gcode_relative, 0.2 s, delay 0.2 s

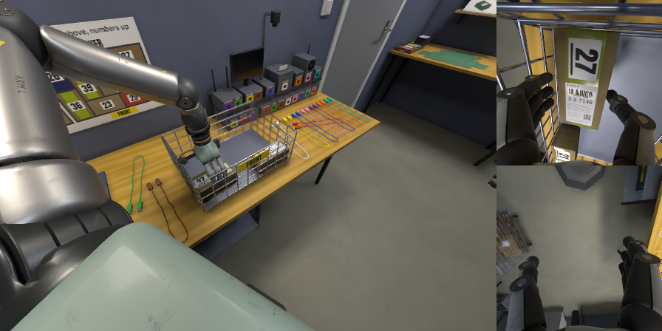R 438 -305 395, 0 0 -100, 48 88 0, 126, tips 0 -75 145, 23 74 147, 0 74 147, -23 74 147. L 425 354 90, -8 -18 -98, 42 89 -20, 82, tips 0 51 145, 23 -48 146, 0 -49 146, -23 -49 146. Base. Head 29 49. Camera 122 39 615, 58 32 -75, 48 -88 0

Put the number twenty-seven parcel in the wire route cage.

T1 G91 G1 X0.5 Y-0.3 Z-0.3
T2 G91 G1 X-1.3 Y-3.7 Z4.4 A-6.3 B3.0 C-0.2 S81.5
T2 M100 (thumb) 0.0 -1.0 -0.5
